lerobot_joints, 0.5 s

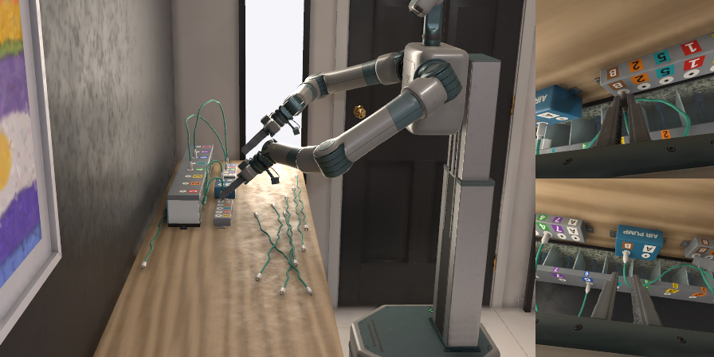R joints 69 40 -87 114 26 -77 81, 708 -172 174, 72 0 -69, 0 100 0, 22. L joints 58 21 -81 85 20 -56 63, 784 34 57, 70 -19 -69, 26 97 0, 10. Torso joints 786. Base. Camera 647 2375 827, -1 -96 -29, -100 1 1
{"right_j1.pos": 69.3, "right_j2.pos": 39.6, "right_j3.pos": -86.6, "right_j4.pos": 114.3, "right_j5.pos": 25.5, "right_j6.pos": -77.2, "right_j7.pos": 81.1, "right_grip.pos": 17, "left_j1.pos": 58.1, "left_j2.pos": 21.3, "left_j3.pos": -81.3, "left_j4.pos": 84.8, "left_j5.pos": 20.1, "left_j6.pos": -55.9, "left_j7.pos": 62.7, "left_grip.pos": 8, "t1.pos": 785.9, "forward.pos": 0.0, "left.pos": 0.0, "turn_left.pos": 0.0}

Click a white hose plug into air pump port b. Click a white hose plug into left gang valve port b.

{"right_j1.pos": 69.5, "right_j2.pos": 39.4, "right_j3.pos": -86.5, "right_j4.pos": 113.7, "right_j5.pos": 26.0, "right_j6.pos": -77.0, "right_j7.pos": 80.8, "right_grip.pos": 17, "left_j1.pos": 58.2, "left_j2.pos": 20.1, "left_j3.pos": -83.2, "left_j4.pos": 80.5, "left_j5.pos": 23.5, "left_j6.pos": -54.8, "left_j7.pos": 61.9, "left_grip.pos": 0, "t1.pos": 783.7, "forward.pos": 0.0, "left.pos": 0.1, "turn_left.pos": 0.0}
